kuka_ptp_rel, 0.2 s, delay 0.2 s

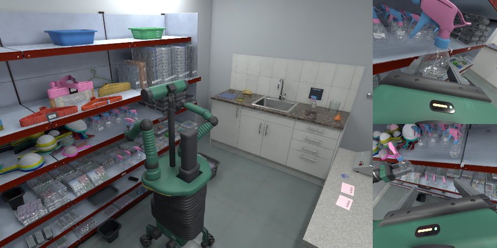R joints 129 58 140 122 -22 53 165, 390 -243 1181, 71 38 -59, 47 -88 0, 110. L joints 10 -2 15 135 126 41 37, 530 11 1092, 75 -61 -25, -63 -77 0, 69. Torso joints 535. Base. Camera -1059 1126 2021, 58 -70 -42, -77 -64 0

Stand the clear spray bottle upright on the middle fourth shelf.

R: PTP_REL {A1 0.08, A2 0.12, A3 0.06, A4 0.02, A5 0.01, A6 0.08, A7 -0.02}
R: GRIP(109.9)
L: PTP_REL {A1 -0.03, A2 -0.14, A3 0.03, A4 0.09, A5 0.06, A6 -0.03, A7 -0.01}
L: GRIP(64.0)
SET_base({forward 1.1, left 6.9, turn_left 0.20})
